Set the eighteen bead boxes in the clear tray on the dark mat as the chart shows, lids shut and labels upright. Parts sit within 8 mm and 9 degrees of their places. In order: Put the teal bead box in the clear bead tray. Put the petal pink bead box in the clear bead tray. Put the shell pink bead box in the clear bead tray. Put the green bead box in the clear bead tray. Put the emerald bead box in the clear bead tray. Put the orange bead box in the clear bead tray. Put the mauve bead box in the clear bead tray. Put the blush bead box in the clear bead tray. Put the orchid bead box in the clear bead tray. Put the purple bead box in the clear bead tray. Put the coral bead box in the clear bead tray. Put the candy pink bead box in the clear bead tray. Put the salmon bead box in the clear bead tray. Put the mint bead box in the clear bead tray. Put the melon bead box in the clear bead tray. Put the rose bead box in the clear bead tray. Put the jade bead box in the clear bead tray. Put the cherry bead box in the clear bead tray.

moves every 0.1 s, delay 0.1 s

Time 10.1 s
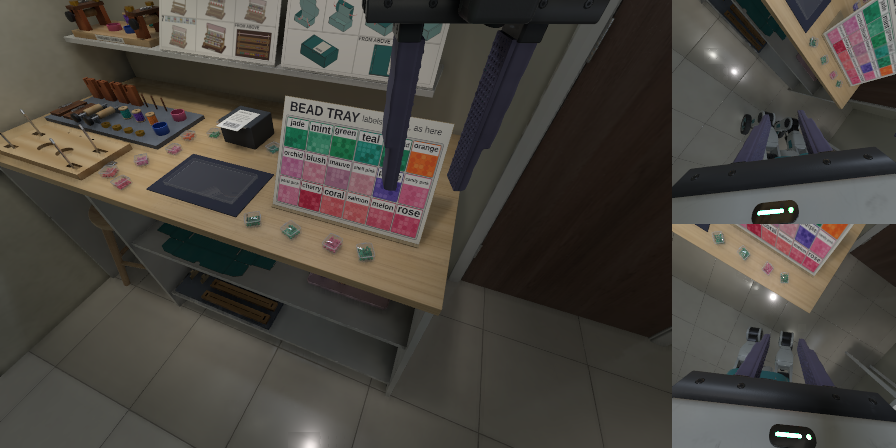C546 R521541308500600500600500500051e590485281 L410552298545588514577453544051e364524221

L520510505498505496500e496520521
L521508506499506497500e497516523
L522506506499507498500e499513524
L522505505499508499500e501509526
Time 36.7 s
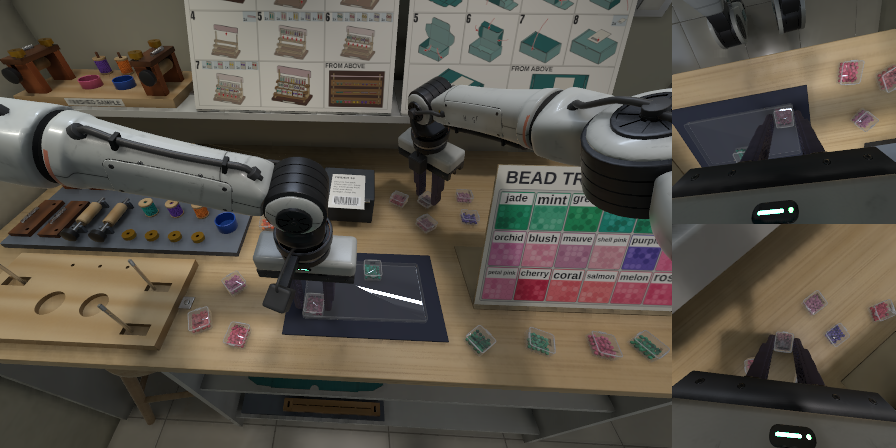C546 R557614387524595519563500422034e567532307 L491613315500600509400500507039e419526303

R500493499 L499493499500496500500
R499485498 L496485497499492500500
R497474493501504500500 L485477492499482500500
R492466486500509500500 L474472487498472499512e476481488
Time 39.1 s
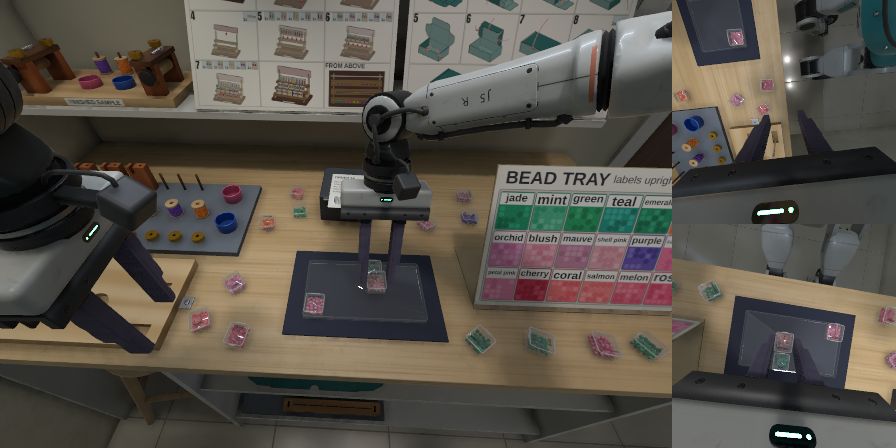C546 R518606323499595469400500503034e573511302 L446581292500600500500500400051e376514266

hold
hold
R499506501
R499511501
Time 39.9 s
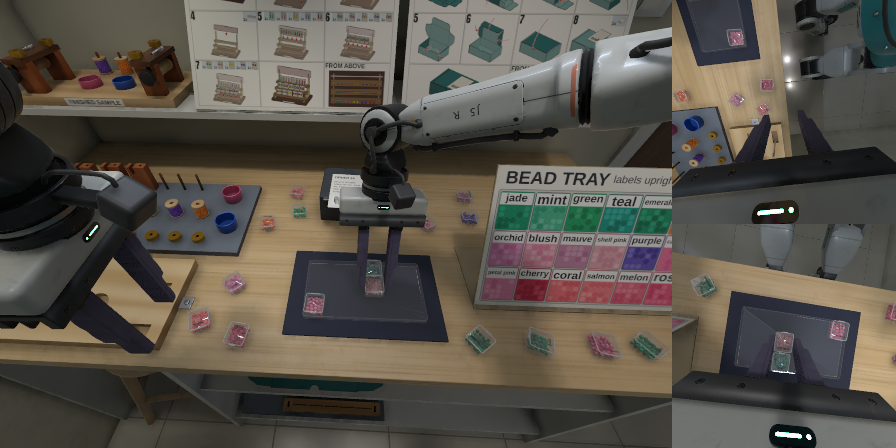C546 R518612324499595469400500503034e572515303 L446581292500600500500500400051e376514266

R500504500
R500502500500500500510
R500501500500500500505
hold
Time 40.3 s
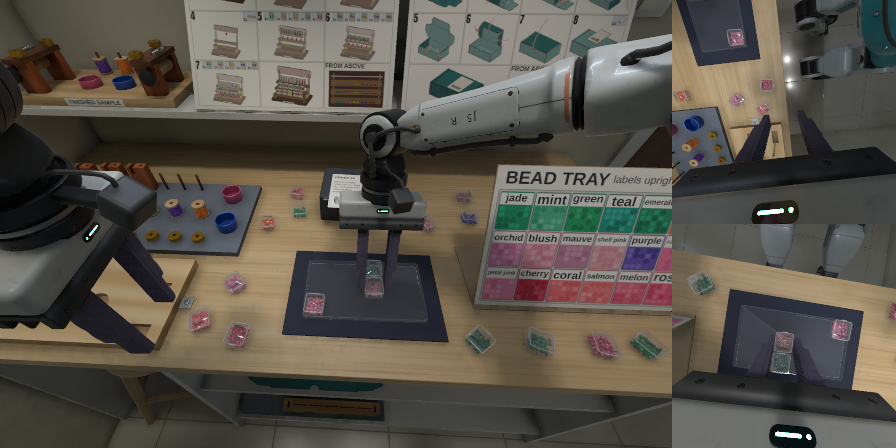C546 R518613324499595469400500503034e571516304 L446581292500600500500500400051e376514266

hold
hold
hold
R500498500500499500500 L500500500500499500500
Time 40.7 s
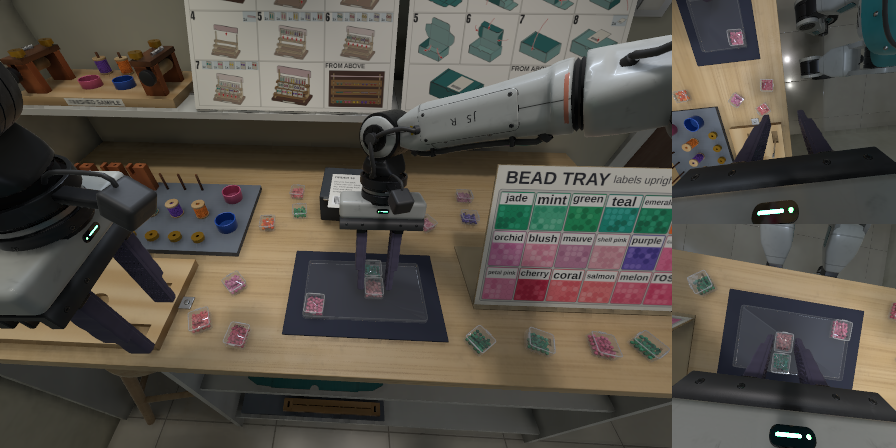C546 R518613324499595469400500503039e571516304 L446581292500600500500500400051e376514266

R501493499501498500500 L501499502500494500500
R504487497502496500500 L503499507500487500500
R514482490505490500500 L508503517500475501500
R526481483508485501512 L513508526499465502500
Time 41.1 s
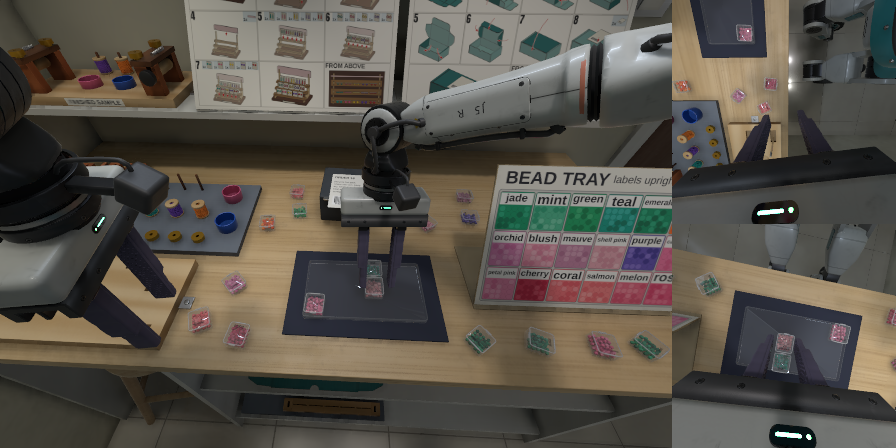C546 R521608322502596473400500494039e575510302 L448582295499600500522500402051e378513269

R538484477509483502500 L516511534499459502500e525490528
R546488473509482502500e554485473 L518513540499456502500e528491529
R550493471508481502500e562499469 L518513543499454502500e530495529
R551498472508482502500e565510464 L518514543499454502500e530499527
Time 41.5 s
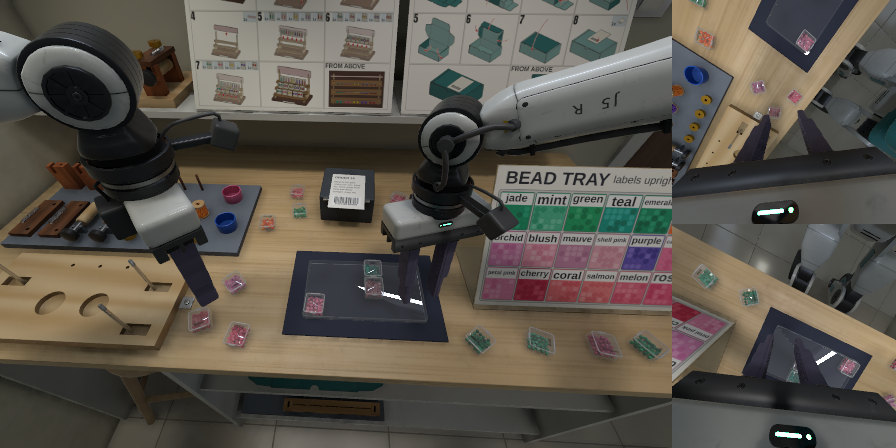C546 R542602309503599490407500464051e598503290 L456588314497600495582500443051e390510282

R548503474507484503500e562520460 L517513543499454501500e529501524
R542506477505486503500e556531459 L517512544499454500500e528503522
R530506484504489502500e539530468 L517512544499454500500e528506520
R518506492503493500500e521519480 L516513544499454500500e529508520
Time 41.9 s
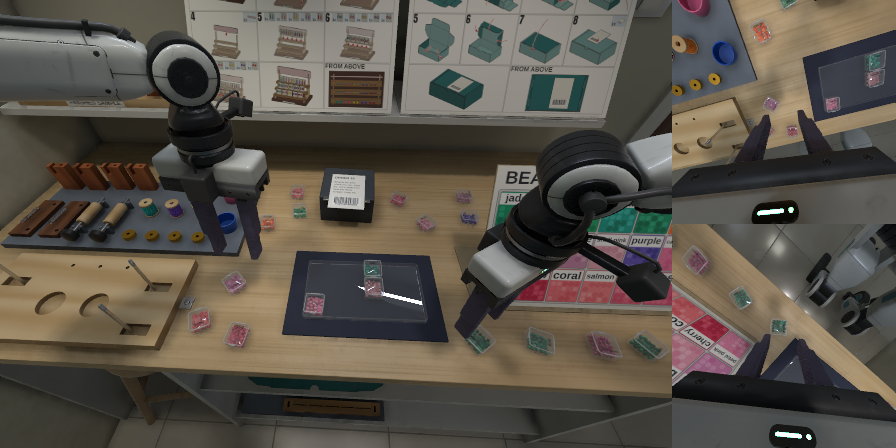C546 R557604302500600499415499448051e622514273 L463593331500600491600500501051e403511293

R508504497 L515512545499454499500e528509517
R502501499499499500500 L516511546499454498500e528512516
L516511546499455498500e529514515
R500500500500500500500 L516511546499455498500e532515514
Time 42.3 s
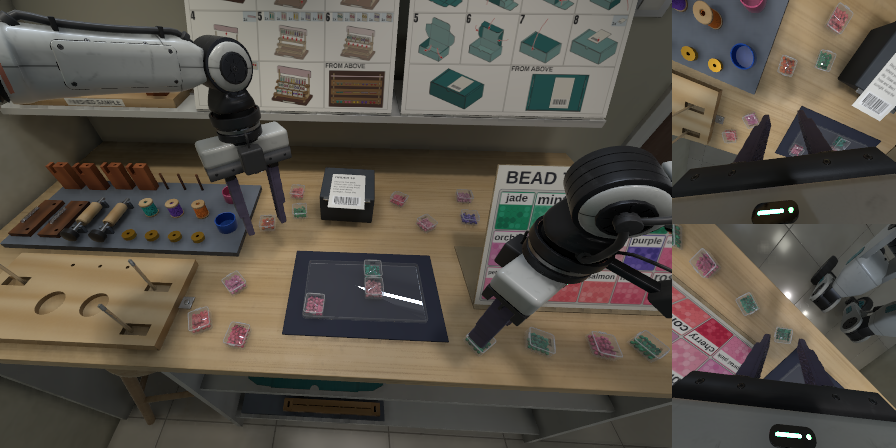C546 R559605301500600500416500445051e625516270 L470598353509599490570501572051e417516301

L516511546499454498500e533518512
L515511545500455498500e534520511
L514510542501458498500e533519508
L512509536501462498500e532517505
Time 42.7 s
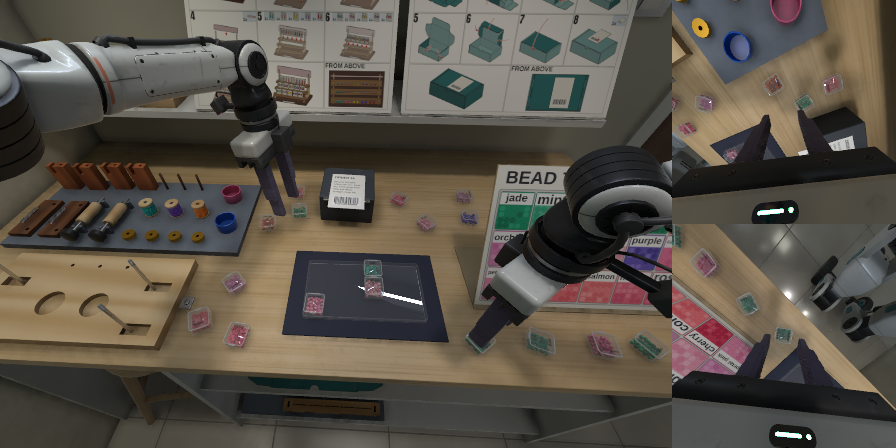C546 R559605301500600500416500445051e625516270 L477603372516599497511501599051e433525306

L508507524501471498500
L504505513501482499500
L501502506502491499500
hold
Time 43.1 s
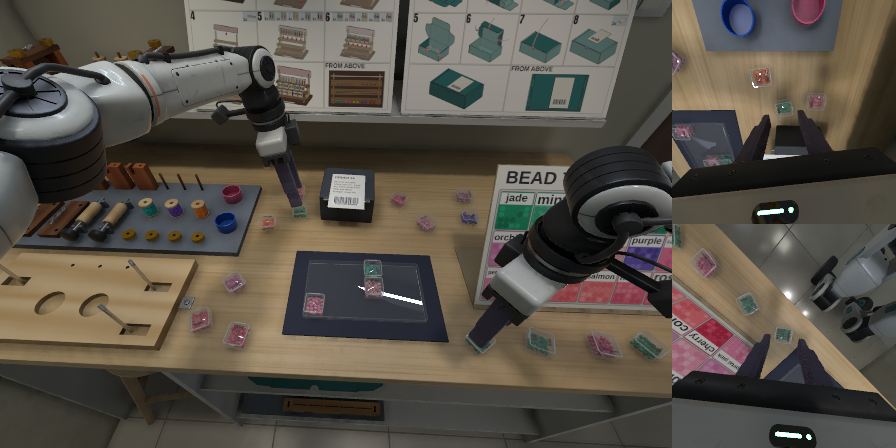C546 R559605301500600500416500445051e624516270 L478605377518598502487500599051e439528306

hold
hold
L501506500500499500500
L502513500
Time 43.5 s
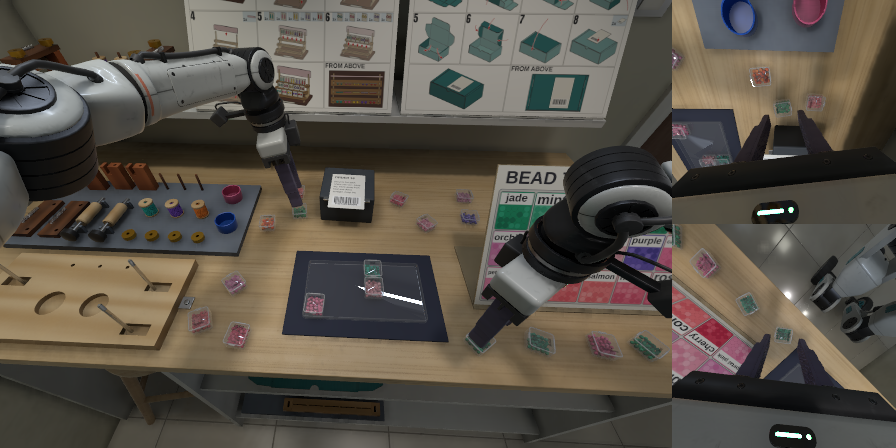C546 R559605301500600500416500445051e625516270 L478606377518598503486500599051e438529307

L502518501500498501500
L501517501
L501514500500499500500
L500510500
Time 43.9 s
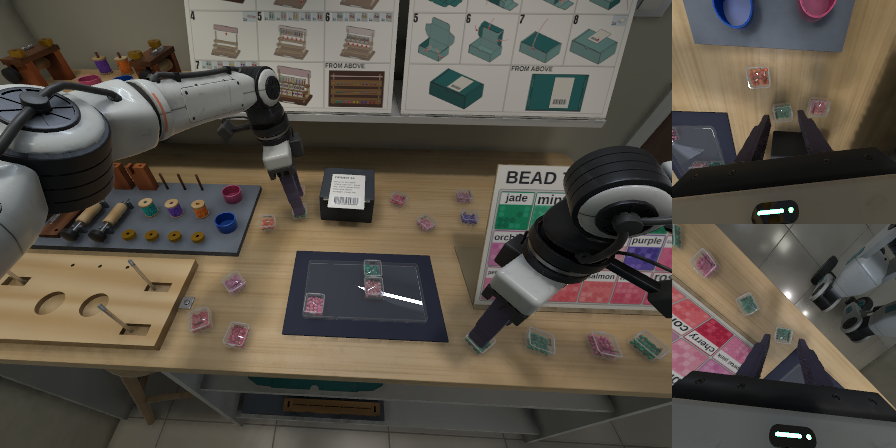C546 R559605301500600500416500445051e625516270 L479613377517599503484500599051e439533307

L500506500
L500503500500500500483
hold
hold
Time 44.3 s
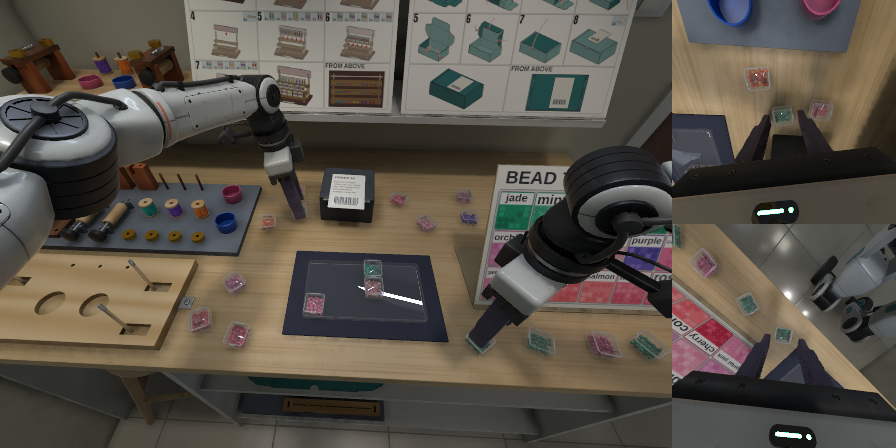C546 R559605301500600500416500445051e625516270 L479615377517598503484500599051e440534307

hold
hold
L500500500500500500494
L500499500500500500493
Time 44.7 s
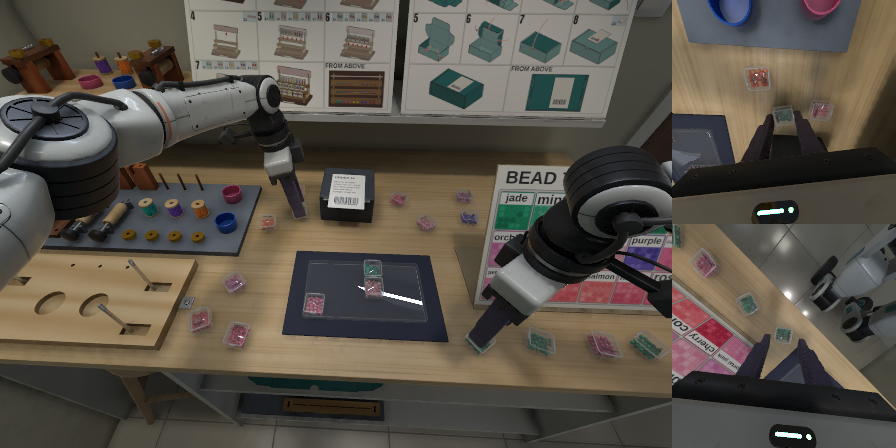C546 R559605301500600500416500445051e625516270 L479615377517598503484500599038e440534307

L500492500500503500504
L500483500500508500500
L499471496500518500500
L499463491500528500500
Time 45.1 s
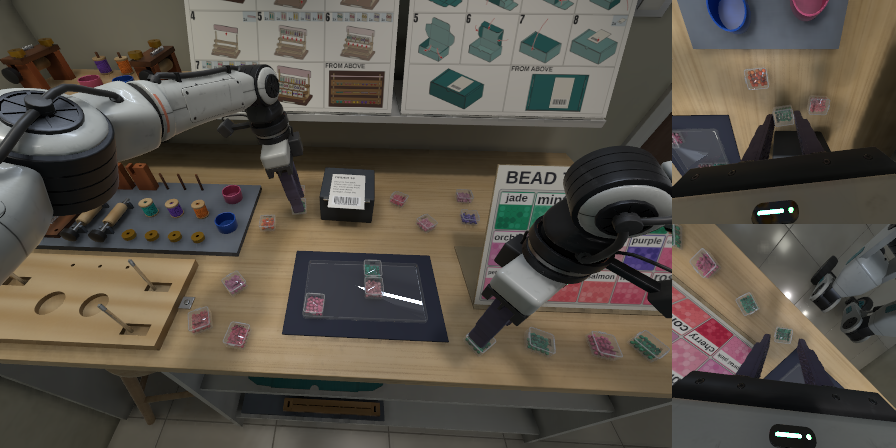C546 R559605301500600500416500445051e625516270 L479605376517598500504499600038e440531307

L498464484499538500500e501482497
L498470476499546500500e497481498
L499477470499549500500e489481496
L500483466499549500500
